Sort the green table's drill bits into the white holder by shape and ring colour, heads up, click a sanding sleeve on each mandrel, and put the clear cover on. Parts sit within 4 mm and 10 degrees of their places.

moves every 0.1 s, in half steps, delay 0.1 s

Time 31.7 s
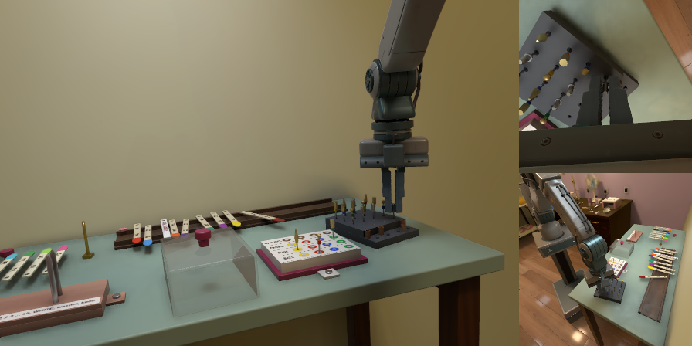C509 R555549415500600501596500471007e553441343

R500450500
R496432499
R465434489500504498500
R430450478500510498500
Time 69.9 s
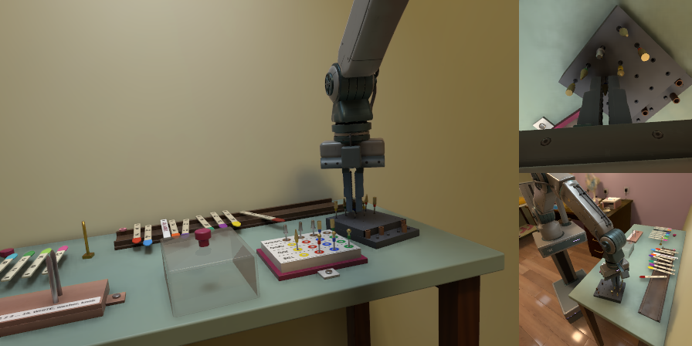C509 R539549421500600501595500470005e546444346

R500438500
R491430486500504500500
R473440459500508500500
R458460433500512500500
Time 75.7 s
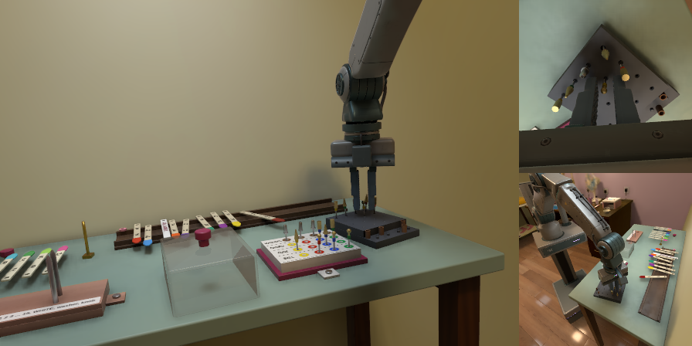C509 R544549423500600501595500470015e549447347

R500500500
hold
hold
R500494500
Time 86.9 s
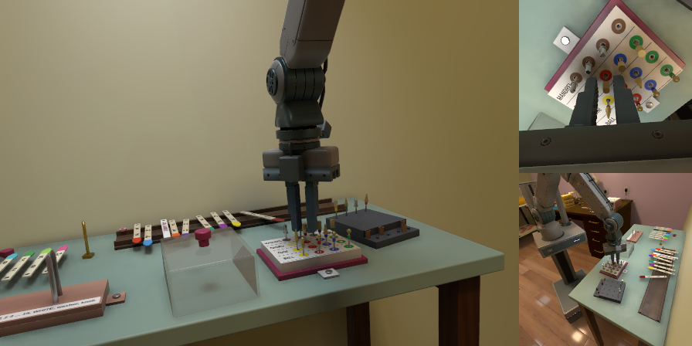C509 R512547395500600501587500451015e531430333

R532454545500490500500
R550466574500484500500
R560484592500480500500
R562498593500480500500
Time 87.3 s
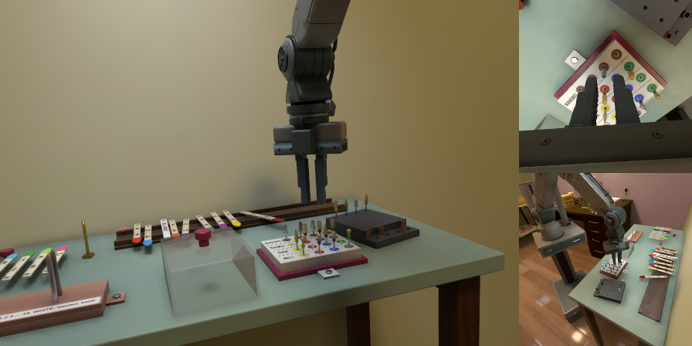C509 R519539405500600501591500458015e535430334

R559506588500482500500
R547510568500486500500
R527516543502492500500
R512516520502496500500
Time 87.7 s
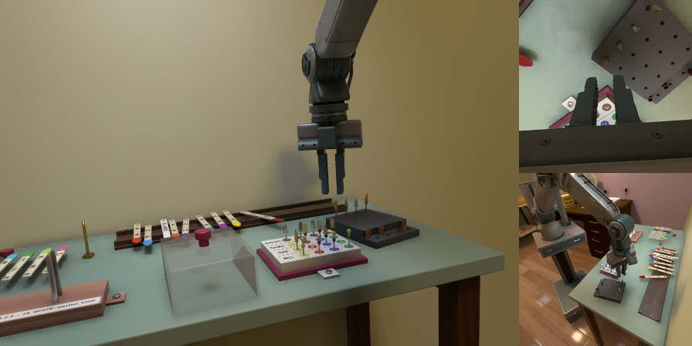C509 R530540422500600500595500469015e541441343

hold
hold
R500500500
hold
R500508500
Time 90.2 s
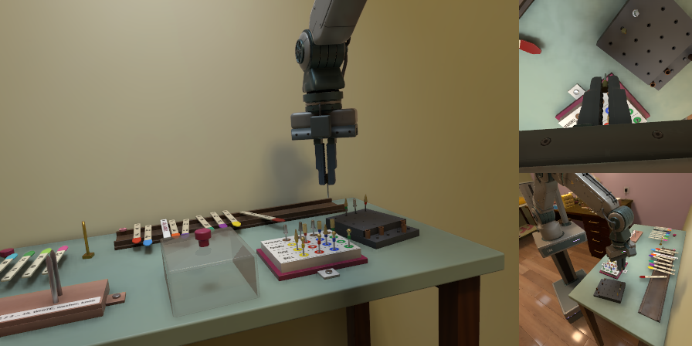C509 R525534416500600501594500465005e540435339

R429502414500516500500
R435512421498514500500
R448528435498512500500
R467540458498510500500
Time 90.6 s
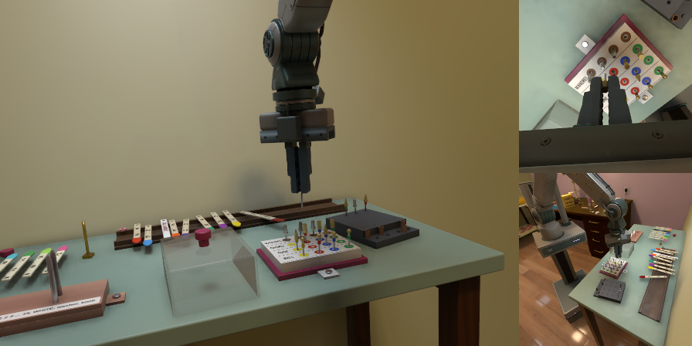C509 R511534399500600501589500455005e532426330

R486536480
R497524496
R502512502
hold
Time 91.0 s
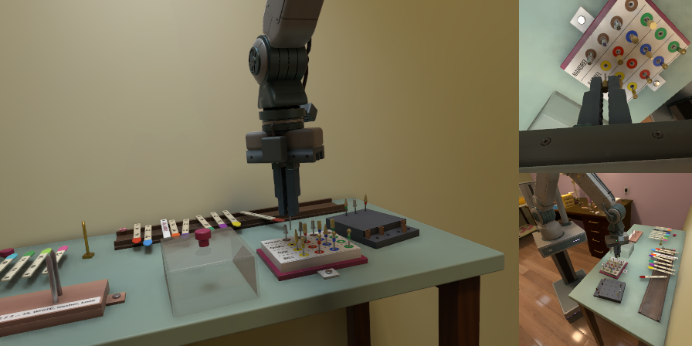C509 R507541393500600500587500451005e529427330

R500500500
hold
R500502500
R500508500
R500518500
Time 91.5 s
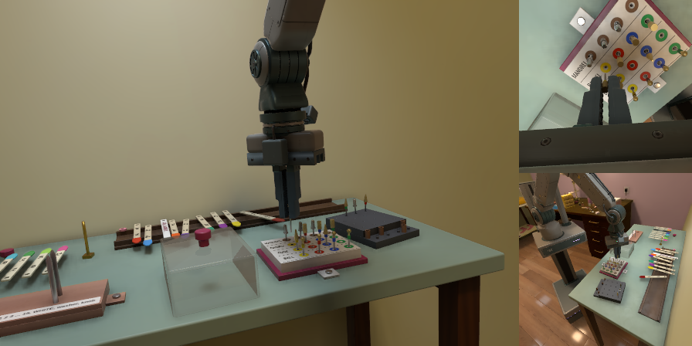C509 R507542394500600501587500451005e529427330

R500524500
R500524500
R500518500
R502518498
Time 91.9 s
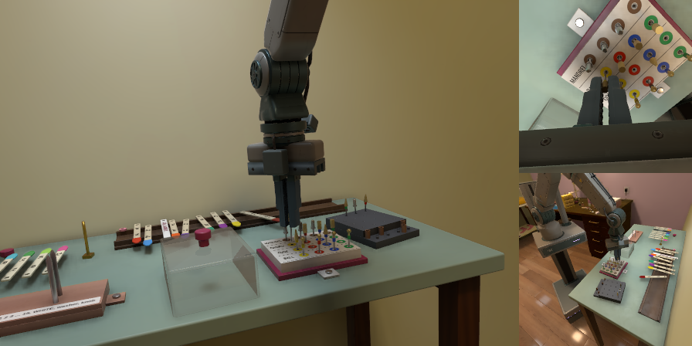C509 R507546394500600500587500451005e529429332

R502522498
R500520500
hold
R500504500
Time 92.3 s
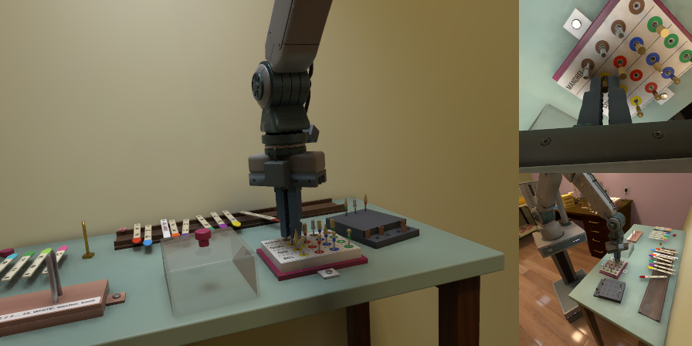C509 R507550394500600501587500451005e528431334

hold
hold
R500504500500500500510
hold
hold
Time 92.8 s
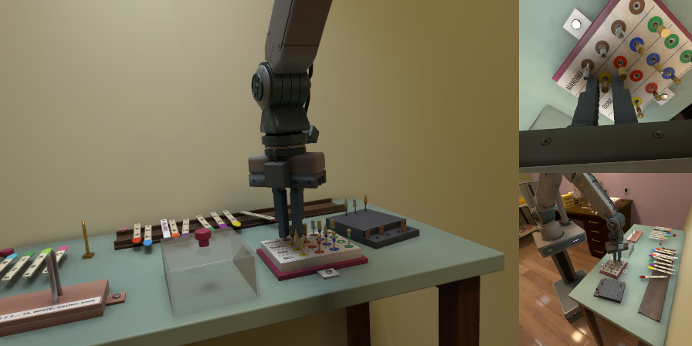C509 R507550394500600501587500451015e528431334

hold
R500494500
R500490500
R500476500
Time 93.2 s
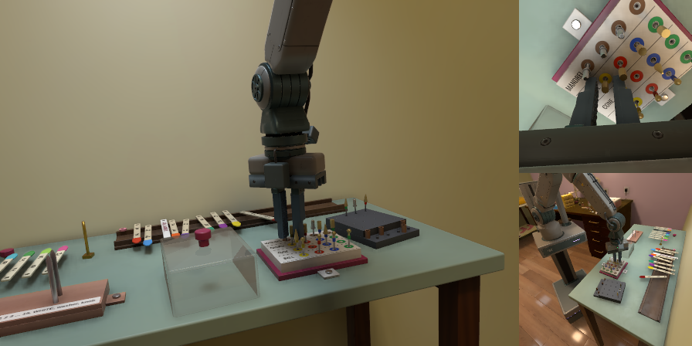C509 R507550394500600501587500451015e528431334

R500462500
R513452516500496500500
R537454539500492500500
R560466563500488500500
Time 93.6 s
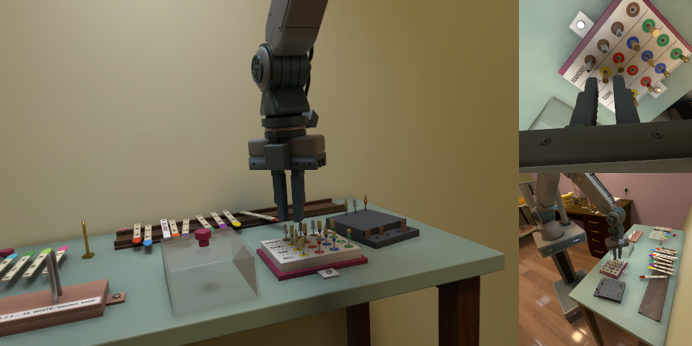C509 R508542395500600501588500453015e529428331

R571482577500486500500
R576496582500486500500
R579502586500486500500
R576504582500486500500
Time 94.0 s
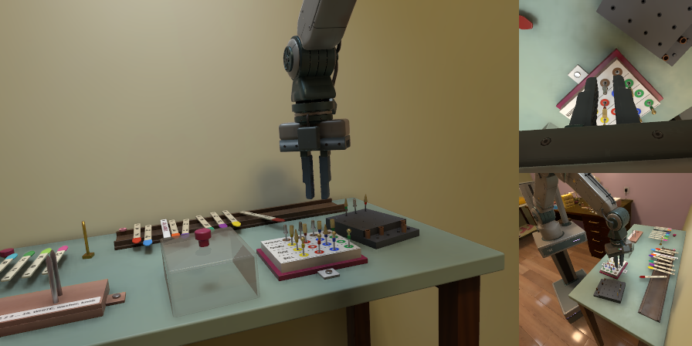C509 R523539411500600501592500461015e537433337

R568506574500486500500
R552510557502488500500
R533516534
R515516515
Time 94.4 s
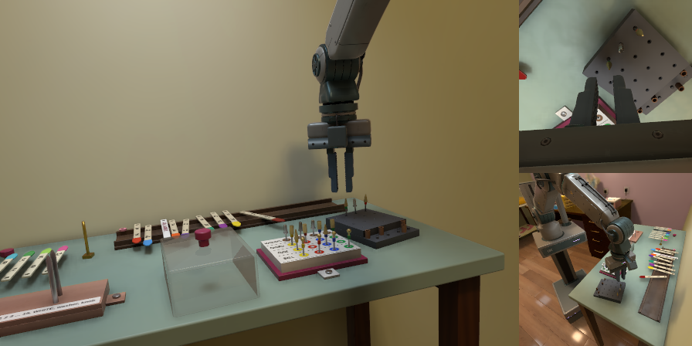C509 R535541425500600501595500470015e544443345

R505508505500500500500
R500502502
hold
hold
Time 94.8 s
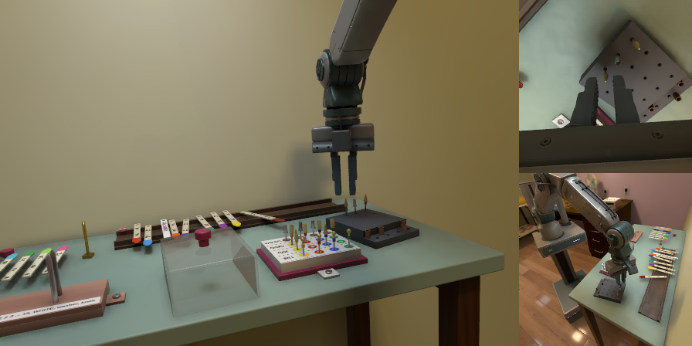C509 R536542426500600501595500470015e545446347

R500514500
R500526500
R500536498
R500534498
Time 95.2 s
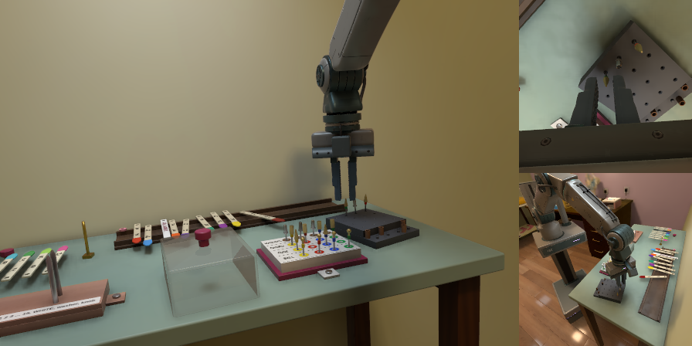C509 R536546426500600501595500470015e545447348

R500522498
hold
hold
R500498500500500500485
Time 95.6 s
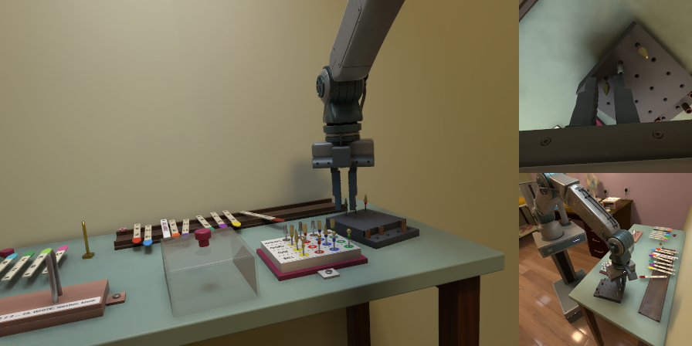C509 R536549426500600501595500470015e545449349

hold
hold
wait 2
R500490500
R500474500
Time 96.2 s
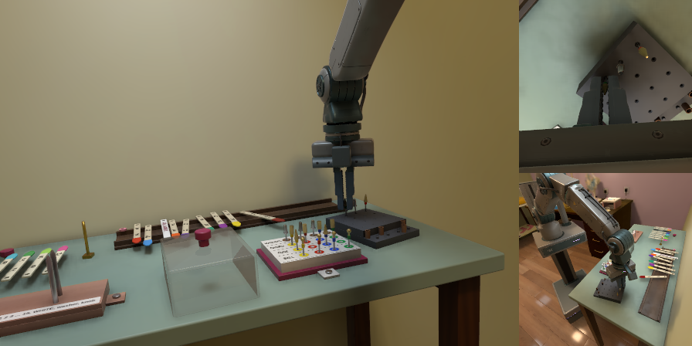C509 R536549426500600501595500470005e544449349

R500448500
R499432496
R492434469500506500500
R481450438500512500500
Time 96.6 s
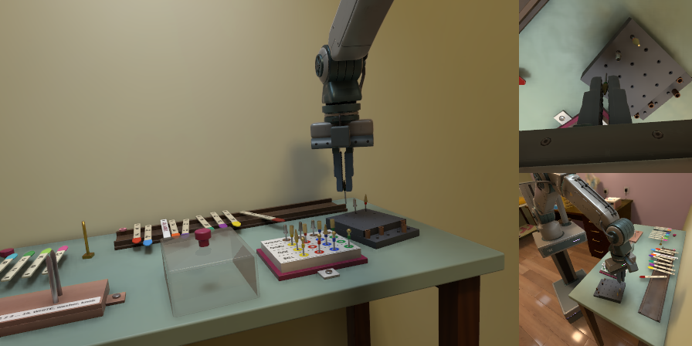C509 R536538425500600501595500470005e545445346

R472470414500514500500e494424442
R470488404500516500500
R469502400498516500500
R470508404498516500500
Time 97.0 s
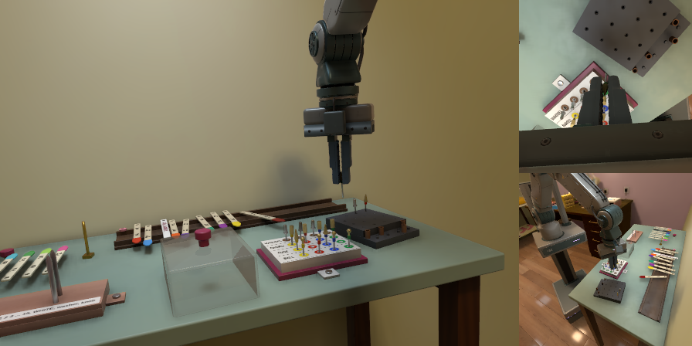C509 R531534408500600502591500460005e543430335

R475522419498514500500
R484536442500512500500
R490540471
R496530491
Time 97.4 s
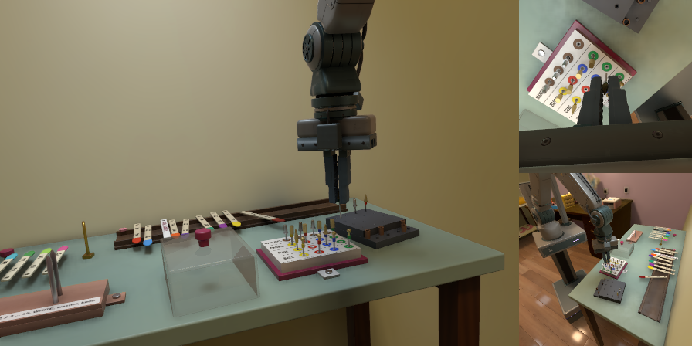C509 R526539393500600501587500451005e540423327

R500516500
hold
hold
hold
R500506500
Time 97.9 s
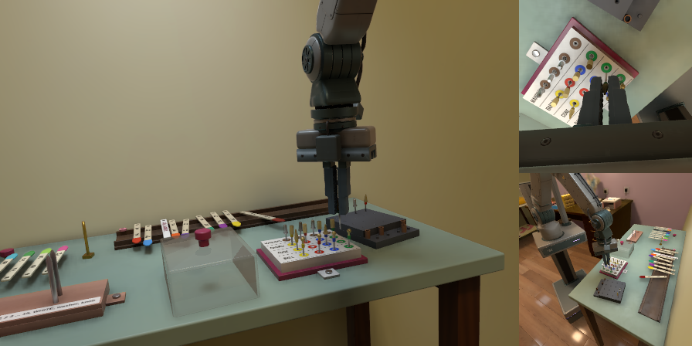C509 R526542393500600501587500451005e539424329

R500514498
R500522498
R500524498
R500522500
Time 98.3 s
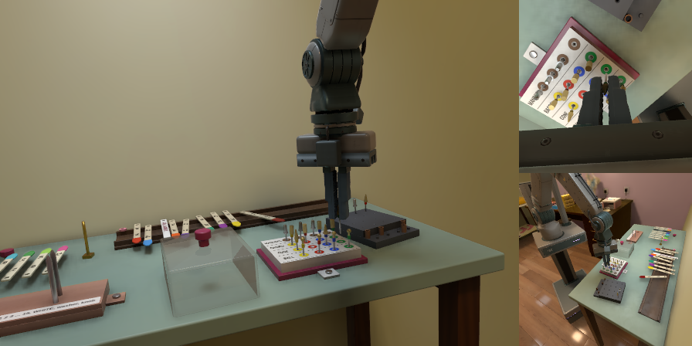C509 R526544393500600501587500451005e539425330

R500518500
R500520500
R500522500
R500516500
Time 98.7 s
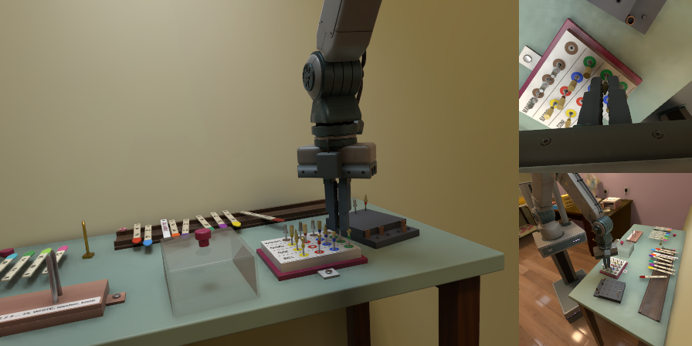C509 R526549393500600501587500451005e539427332

hold
hold
R500500500500500500510
hold
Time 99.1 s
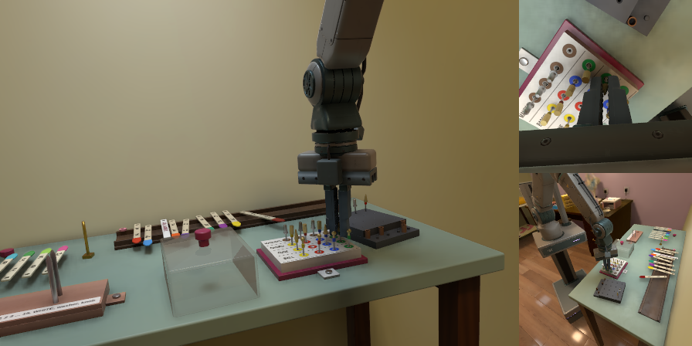C509 R526551393500600501587500451005e538428333

hold
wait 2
R500494500
R500484500
R500468500
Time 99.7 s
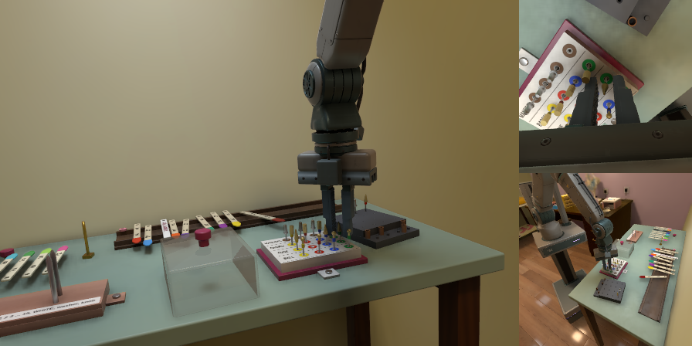C509 R526550393500600501587500451015e538428333

R503456504
R514452528500494500500
R526458558498490500500
R538474584498486500500
